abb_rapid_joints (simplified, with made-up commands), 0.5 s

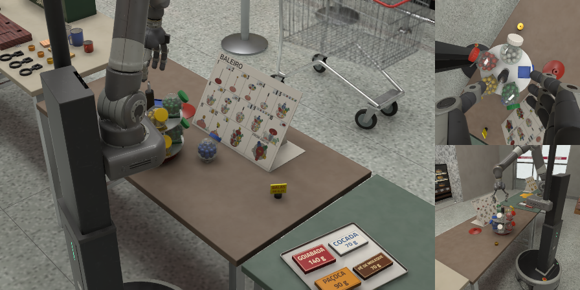R joints -28 15 27 115 -16 63 -9, 302 377 355, -14 4 -99, 69 72 -6, 87, tips 0 -56 176, 30 54 178, 0 54 178, -30 54 178. Torso joints 891. Base. Camera -460 -1587 1493, 38 72 -58, 88 -47 -1
MoveAbsJ [-28.3,15.0,27.4,115.2,-15.9,63.2,-9.0], v10, fine, tool0;
g_MoveTo 86.9;
Set_thumb [0.0,-56.2,175.7];
Set_index [30.3,53.9,178.3];
Set_middle [0.0,54.0,178.3];
Set_ring [-30.3,54.5,177.8];
Set_torso [891.4];
Set_base [0.0,0.0,0.0];

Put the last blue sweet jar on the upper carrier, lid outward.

MoveAbsJ [-16.6,17.0,27.3,114.3,-14.9,66.4,-39.3], v200, fine, tool0;
g_MoveTo 87.8;
Set_thumb [0.0,-56.7,175.7];
Set_index [30.3,54.3,178.3];
Set_ring [-30.3,54.6,177.7];
